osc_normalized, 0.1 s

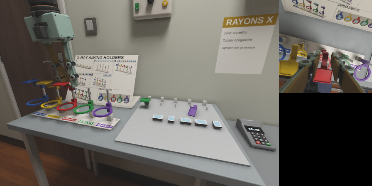R 543 47 167, 10 -7 -99, 13 -99 8, 32. Camera 136 -400 284, 90 30 -31, 31 -95 -1

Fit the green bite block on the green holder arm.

[0.027, -0.031, 0.118, 0.002, 0.006, -0.007, 0.63]
